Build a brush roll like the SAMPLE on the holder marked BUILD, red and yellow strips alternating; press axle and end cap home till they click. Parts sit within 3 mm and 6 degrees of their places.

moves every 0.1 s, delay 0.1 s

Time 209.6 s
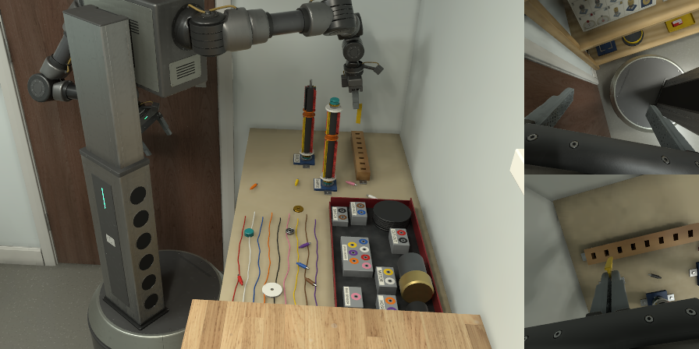C532 R585718715514599500494500400003e556624665 L410755704546589500450525417110e315705714

R488447488
R488446488
R489447488e496461482
R489447488e493458484
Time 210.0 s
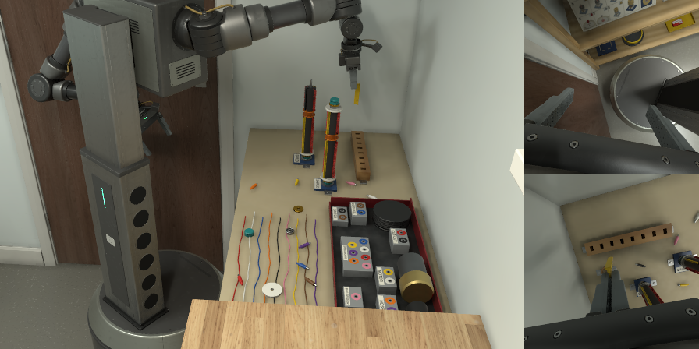C532 R580695709514599500494501400003e557607653 L410755704546589500450525417110e315705714

R489446487e491459484
R488446487e489459484
R489447488e487460485
R489446488e483457486
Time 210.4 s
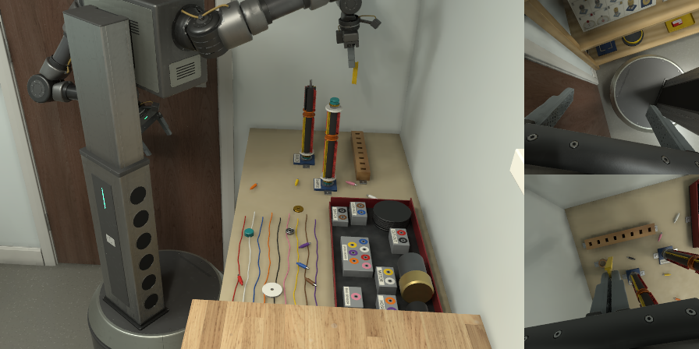C532 R576676705514599500494500400003e554595648 L410755704546589500450525417110e315706713

R491458490e485467490
R495478495
R498494499
hold
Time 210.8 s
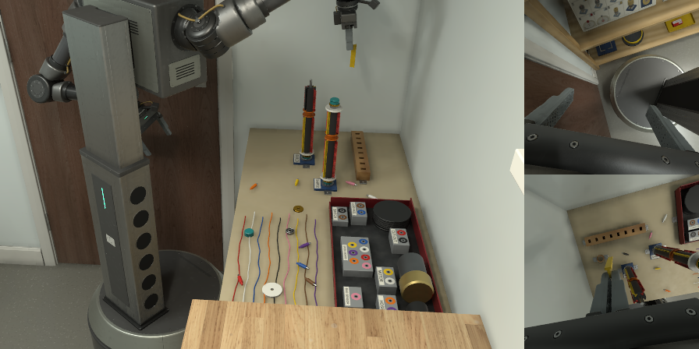C532 R573662701514599499494500400003e549582644 L410755704546589500450525417110e315706713

hold
hold
hold
R500500500 B500500505
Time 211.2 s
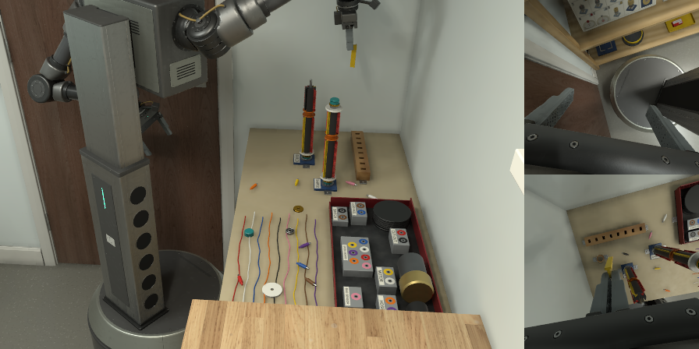C532 R573662701514599499494500400003e549582644 L410755704546589500450525417110e315706713

B500500519
B500500536
R499500502 B500500545
B500500540
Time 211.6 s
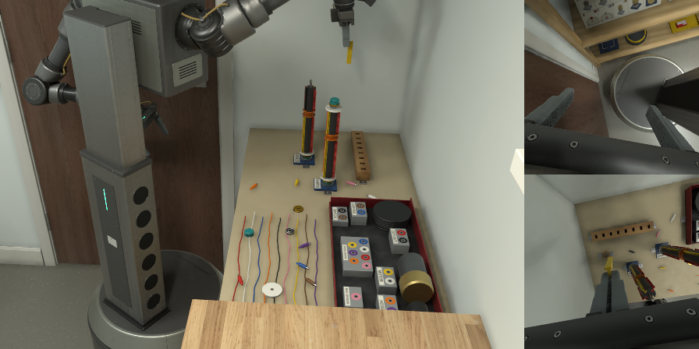C532 R570662713513599500501500400003e550582651 L408755704545589503456525414110e312706708

B500500524
B500500501
R502500496 B500500478
B500500462
